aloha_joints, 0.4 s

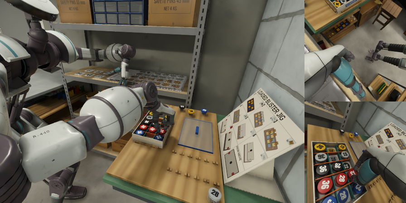R joints 103 54 -79 115 58 -61 41, 722 -135 910, -2 3 -100, 91 42 0, 8, tips 21 38 153, 23 78 155, 9 54 92. L joints 57 77 -22 130 105 -104 20, 383 348 984, -73 14 -67, -51 53 67, 119, tips 21 14 152, 30 -130 154, 6 -130 154. Torso joints 409. Base. Camera 645 -735 1352, 3 90 -44, 100 -2 4
[0.989, 1.347, -0.389, 2.265, 1.838, -1.810, 0.340, 1.00, 0.021, 0.014, 0.152, 0.030, -0.130, 0.154, 0.006, -0.130, 0.154, 1.790, 0.935, -1.384, 2.003, 1.014, -1.062, 0.724, 0.07, 0.021, 0.038, 0.153, 0.023, 0.078, 0.155, 0.009, 0.054, 0.092, 0.409, 0.000, 0.000, 0.000]

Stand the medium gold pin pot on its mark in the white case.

[0.988, 1.348, -0.389, 2.265, 1.838, -1.809, 0.340, 1.00, 0.021, 0.014, 0.152, 0.030, -0.130, 0.154, 0.006, -0.130, 0.154, 1.806, 0.929, -1.373, 2.001, 1.033, -1.080, 0.720, 0.07, 0.021, 0.038, 0.153, 0.023, 0.079, 0.155, 0.009, 0.054, 0.093, 0.409, 0.000, 0.000, 0.000]
